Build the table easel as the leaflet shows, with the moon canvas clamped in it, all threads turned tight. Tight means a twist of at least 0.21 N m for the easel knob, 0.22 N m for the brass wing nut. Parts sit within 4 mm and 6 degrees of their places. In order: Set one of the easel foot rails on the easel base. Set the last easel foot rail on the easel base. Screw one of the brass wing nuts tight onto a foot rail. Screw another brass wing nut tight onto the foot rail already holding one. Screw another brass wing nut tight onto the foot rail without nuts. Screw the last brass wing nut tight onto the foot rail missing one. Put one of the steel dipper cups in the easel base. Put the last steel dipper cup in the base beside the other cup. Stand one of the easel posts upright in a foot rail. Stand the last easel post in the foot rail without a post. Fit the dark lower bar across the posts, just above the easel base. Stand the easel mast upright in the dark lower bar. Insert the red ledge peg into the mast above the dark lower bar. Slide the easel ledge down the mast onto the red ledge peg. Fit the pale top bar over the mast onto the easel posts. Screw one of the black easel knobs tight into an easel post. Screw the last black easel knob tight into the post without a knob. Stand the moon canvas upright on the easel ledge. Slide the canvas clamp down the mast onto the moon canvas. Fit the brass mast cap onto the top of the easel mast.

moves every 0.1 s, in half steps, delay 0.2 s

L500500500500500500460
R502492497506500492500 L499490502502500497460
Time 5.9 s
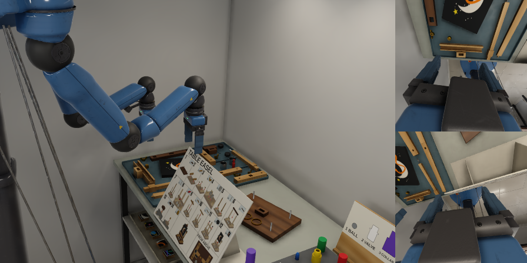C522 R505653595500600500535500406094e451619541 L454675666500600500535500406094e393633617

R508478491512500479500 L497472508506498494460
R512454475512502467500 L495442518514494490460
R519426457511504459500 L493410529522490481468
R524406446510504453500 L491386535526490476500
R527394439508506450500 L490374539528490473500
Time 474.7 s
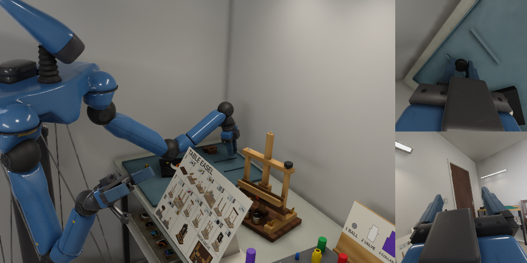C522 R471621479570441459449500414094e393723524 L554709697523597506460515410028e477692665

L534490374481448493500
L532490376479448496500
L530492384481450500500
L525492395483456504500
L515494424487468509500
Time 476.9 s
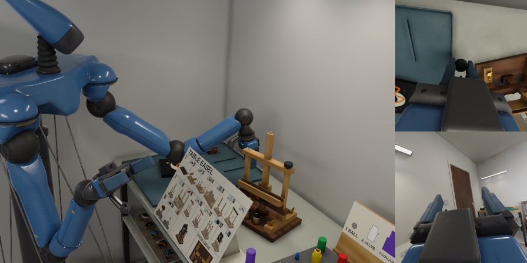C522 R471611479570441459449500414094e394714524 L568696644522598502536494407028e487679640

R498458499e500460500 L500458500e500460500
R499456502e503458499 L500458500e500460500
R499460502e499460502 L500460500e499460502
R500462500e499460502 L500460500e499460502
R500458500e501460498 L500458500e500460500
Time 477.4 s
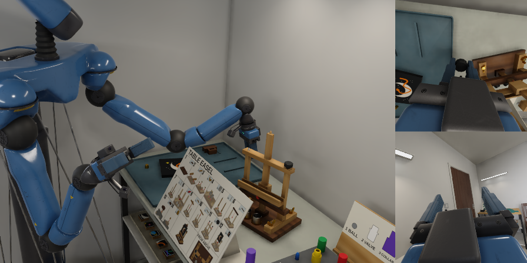C522 R471600479570441459449500414094e395702523 L568685644521598502536494407028e487667640

R500458500e500460500 L500458500e499460502
R500458500e500460500 L500458500e499460502
R498460499e499460502 L499460502e499462502
R497462501e497460501 L499462502e499462502
R499462502e496462502 L500462500e499462502
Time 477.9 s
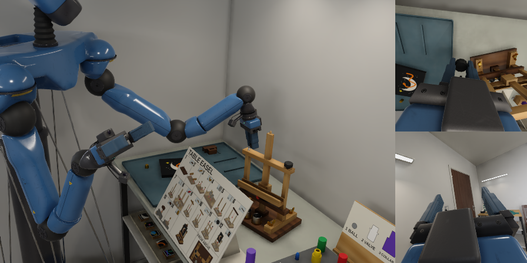C522 R471587479570441459449500414094e395691523 L568672644522598502536494407028e487656640

R500458500e500460500 L500458500e500460500
R500458500e500460500 L500458500e500460500
R500462500e497460501 L500460500e500462500
R500460500e500460500 L498458499e500460500
R500458500e500460500 L498458499e500460500
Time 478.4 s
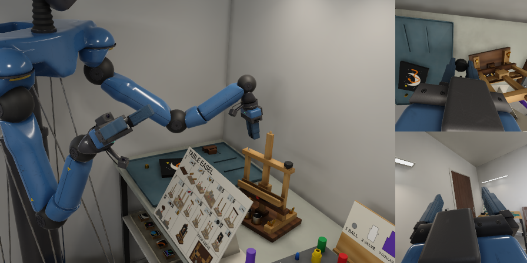C522 R471576479570441459449500414094e395680523 L568661644522598502536494407028e487644640

R498458499e500460500 L500458500e500460500
R498462499e497460501 L500462500e499462502
R499460502e499460502 L500460500e499462502
R499458502e500460500 L500460500e499460502
R500458500e500460500 L500458500e500460500
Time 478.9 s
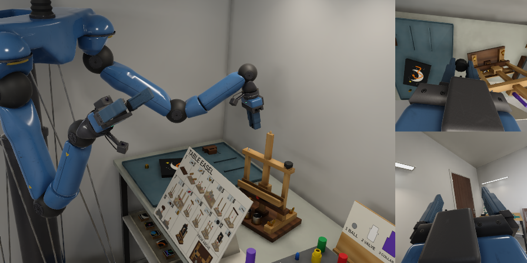C522 R471565479570441459449500414094e395669523 L568650644522598502536494407028e487633640

R500458500e501460498 L499458502e500460500
R498460499e500460500 L499460502e499462502
R498460499e497460501 L500460500e499462502
R500460500e499460502 L500458500e500460500
R499460502e499460502 L498458499e500460500
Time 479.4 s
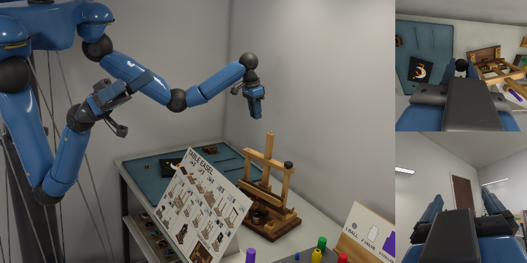C522 R471554479570441459449500414094e395657523 L568639644522598502536494407028e487622640

R499460502e500460500 L498460499e500462500
R500460500e500462500 L500462500e500462500
R500466500e493462503 L500466500e497464501
R498474499e486466507 L500474500e494468501
R498482499e490476505 L500482500e497478501
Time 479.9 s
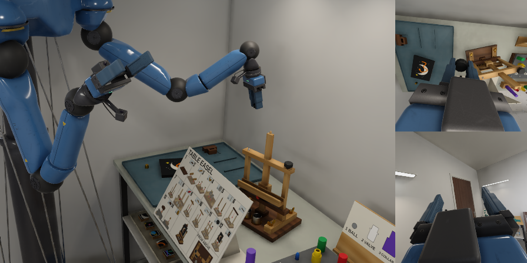C522 R471543479570441459449500414094e395646523 L568628644521598502536494407028e487611640

R499490502e499490502 L499488502
Re503498499
L500498500
hold
hold
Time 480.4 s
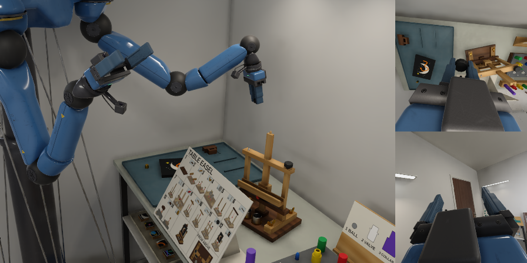C522 R471539479570441459449500414094e393641525 L568623644522598502536494407028e486606640

R498498499
L499500494499500497500
L499508483500504496500
L496522462501508498500
L493540434502512508500
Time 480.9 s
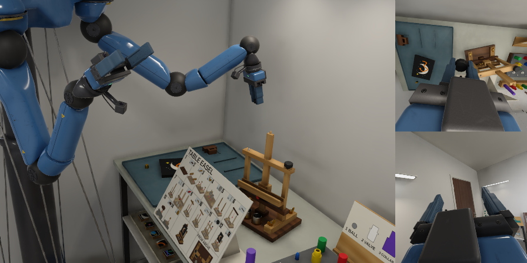C522 R471539479570441459449500414094e393641524 L568624643523597501536493407028e486606640

L488554411501516517500
L486562396501518520500
L486564393501520520500
L487560399500520519500
L487552413500516514500
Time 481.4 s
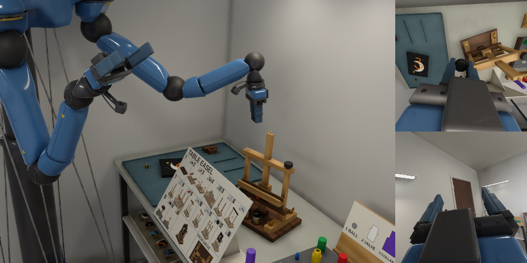C522 R471539479570441459449500414094e393641524 L566636624513599501525497403028e485608630

L491544440501510510500
L494534465498506506500
L497524486
L498516499
L499506502
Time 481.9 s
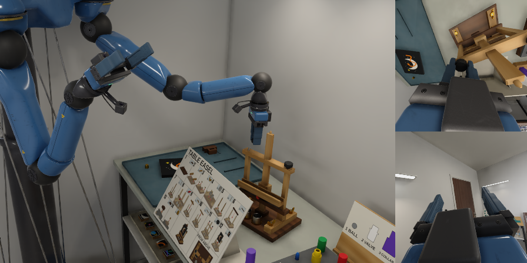C522 R471539479570441459449500414094e393641524 L563651603500600500512500401028e486604621

hold
hold
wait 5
L496500500
L489500498
L487500499
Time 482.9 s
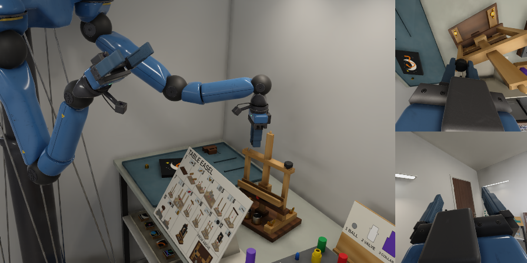C522 R471539479570441459449500414094e393641524 L563652604500600500512500401028e486604621

L488500500
L488500500
L491498499
L491500499
L488500500
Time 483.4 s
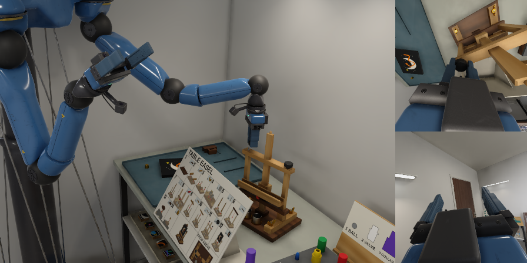C522 R471539479570441459449500414094e393641524 L560652603500600500512500401028e483608621

L488500500
L491500499
L496504500
L497508501
L500508500
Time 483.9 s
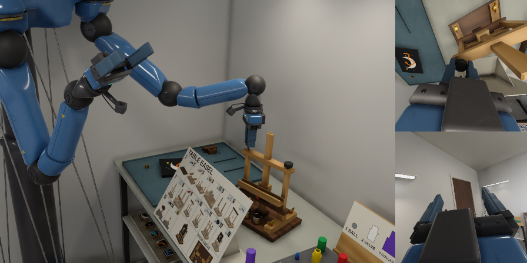C522 R471539479570441459449500414094e393641524 L558652603500600500512500401028e481610621

L500508500
L500510500
L499510502
hold
hold
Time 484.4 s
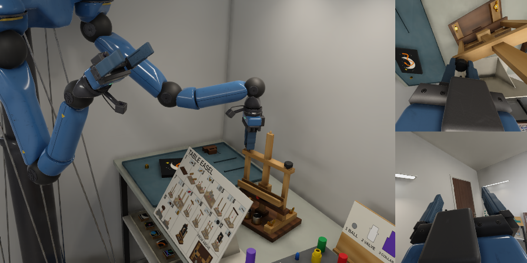C522 R471539479570441459449500414094e393641524 L558655603500600500512500401028e481611621

hold
L500502500500546500500
L500502500500592500500
L500502500500606500500
L499502502500608500500
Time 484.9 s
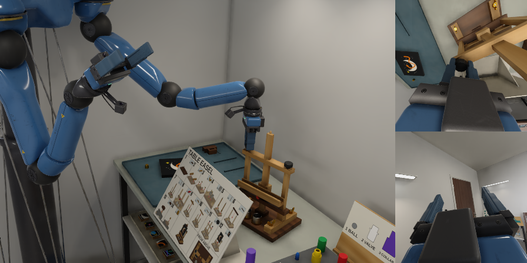C522 R471539479570441459449500414094e393641524 L558655603500600500498500400028e481611621

L499502502500610500500
L500502500500608500500
L500502500500608500500
L500502500500610500500
L500502500500608500500
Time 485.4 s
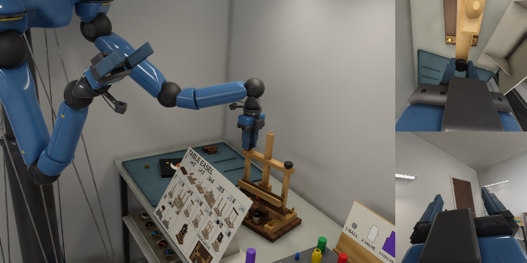C522 R471539479570441459449500414094e393641524 L558655603501600500414500449028e481611621

L500502500501608503500
L500502500501608503500
L497500501499608502500
L497500501499608502500
L500502500502608501500
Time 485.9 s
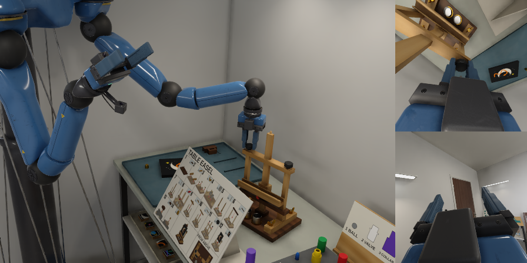C522 R471539479570441459449500414094e393641524 L558655603500600500412500548028e481611621

L500502500502608501500
L499502502500598500500
L499500502499562502500
hold
L500500500502504501500
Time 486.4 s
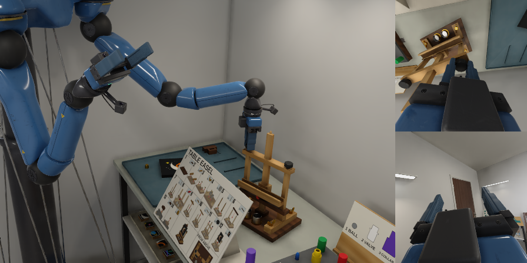C522 R471539479570441459449500414094e393641524 L558655603500600500493500600028e481611621

hold
hold
L499500502500498500511
hold
L500502500502500501500
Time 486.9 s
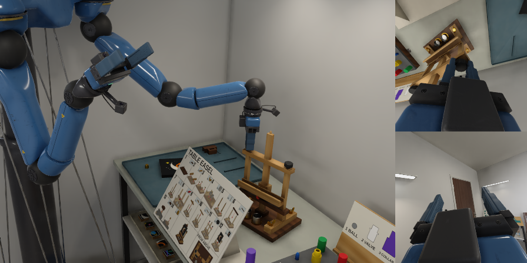C522 R471539479570441459449500414094e393641524 L558655603500600500503500600028e481611621

L500500500
L500498500500492500500
L500498500500454500500
L498498499500414500500
L497498501500396500500
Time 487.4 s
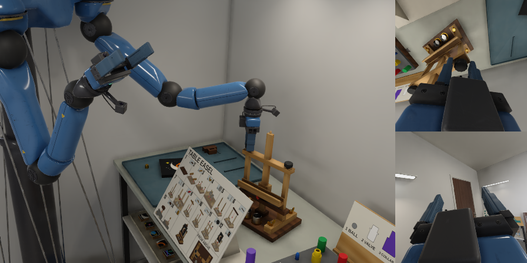C522 R471539479570441459449500414094e393641524 L558656603500600500501500600039e481610621

L499500502500394500500
L500498500500392500500
L500498500500392500500
L500498500500392500500
L498498499500392500500
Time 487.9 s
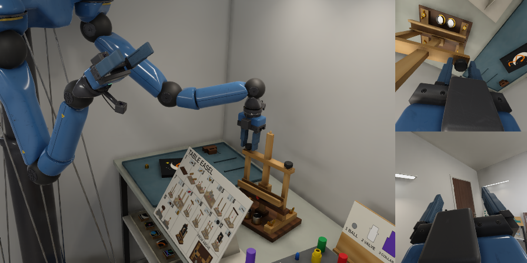C522 R471539479570441459449500414094e393641524 L558655603500600500419500559039e481611621

L498498499500392500500
L497500501500394500500
L499500502500394500500
L500500500502392501500
L500500500502392501500
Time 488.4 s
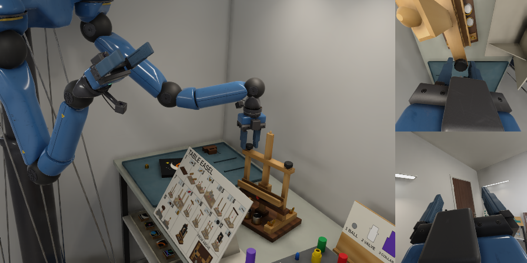C522 R471539479570441459449500414094e393641524 L558655603500600499408500462039e481611621

L500498500500392500500
L500498500500392500500
L500500500500392500500
L500500500501392498500
L500500500501392498500
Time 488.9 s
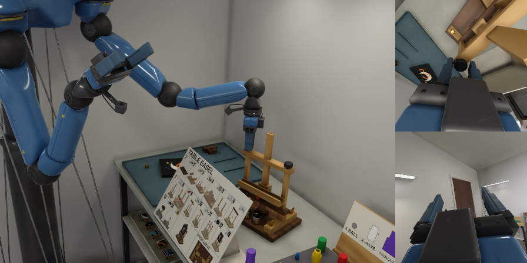C522 R471539479570441459449500414094e393641524 L558655603500600500485500401039e481611621

L498498499500392500500
L500498500500394500500
L500500500500394500500
L500500500500392500500
L499500502500392500500
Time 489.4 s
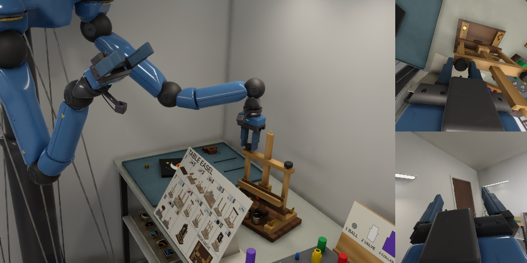C522 R471539479570441459449500414094e393641524 L558655603500600500577500436039e481611621

L499498502501392498500
L500498500501392498500
L500500500500392500500
L500500500500392500500
L500500500500400500500
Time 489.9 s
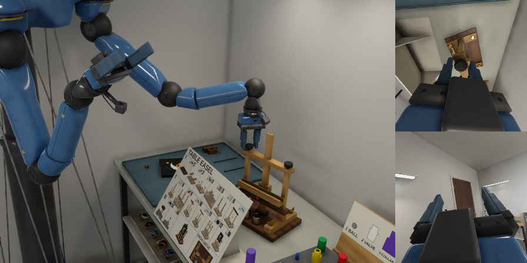C522 R471539479570441459449500414094e393641524 L558655603500600501597500523039e481611621

L498498499500438500500
hold
hold
hold
L500500500500500500461
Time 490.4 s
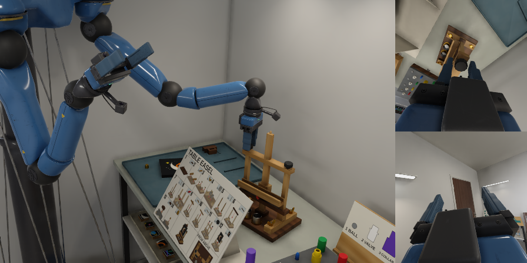C522 R471539479570441459449500414094e393641524 L558655603499600500552500586039e481610621

hold
hold
hold
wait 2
L499500502500524500500
L499500502500568500500
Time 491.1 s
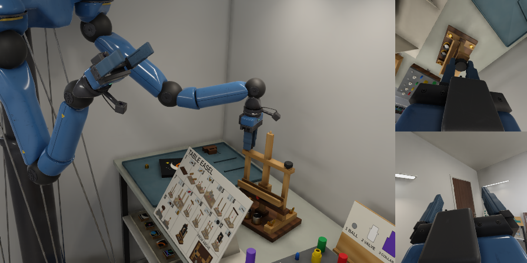C522 R471539479570441459449500414094e393641524 L558655603499600500552500585028e481610621

L500500500500598500500
L500500500500606500500
L500500500500608500500
L500500500500608500500
L500500500499608502500
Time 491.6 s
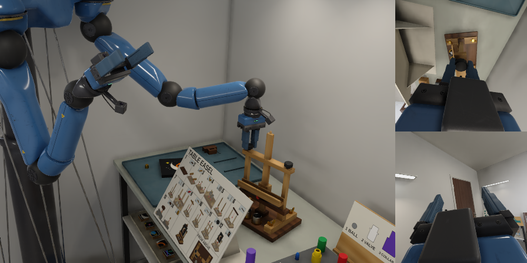C522 R471539479570441459449500414094e393641524 L558655603500600501593500537028e481610621

L498500499499608502500
L497500501499608502500
L497500501499608502500
L499500502499608502500
L500500500501606503500
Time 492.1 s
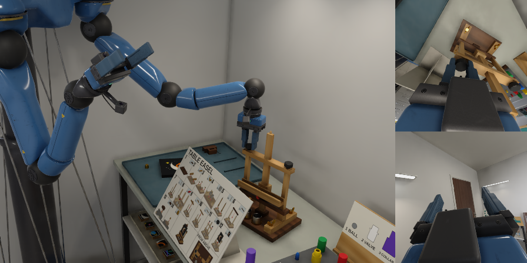C522 R471539479570441459449500414094e393641524 L558655603501600501579500439028e481611621

L498500499501606503500
L498500499499608502500
L499500502499608502500
L499500502500608500500
L498500499500608500500
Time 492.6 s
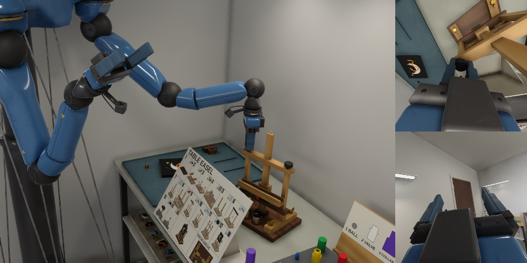C522 R471539479570441459449500414094e393641524 L558655603501600500490500401028e481611621

L498500499502608501500
L500500500501608503500
L500500500501608503500
L498500499499608502500
L497500501499608502500
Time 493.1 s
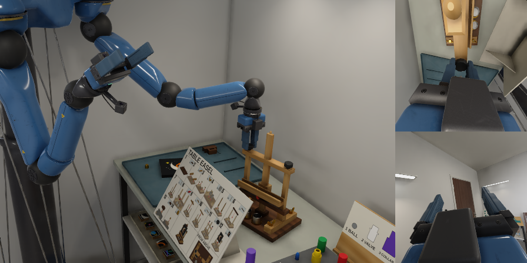C522 R471539479570441459449500414094e393641524 L558655603501600500409500458028e481611621

L497500501499608502500
L497500501499608502500
L497500501502608501500
L498500499502608501500
L500500500501606503500
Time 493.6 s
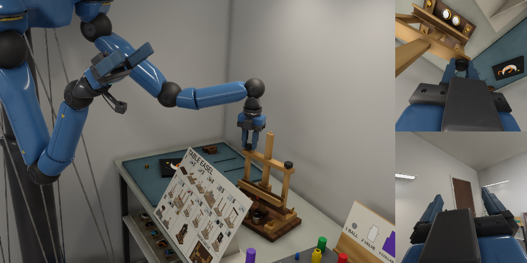C522 R471539479570441459449500414094e393641524 L558655603500600499417501556028e481611621

L499500502501608503500
L499500502500584500500
L499500502500540500500
hold
hold
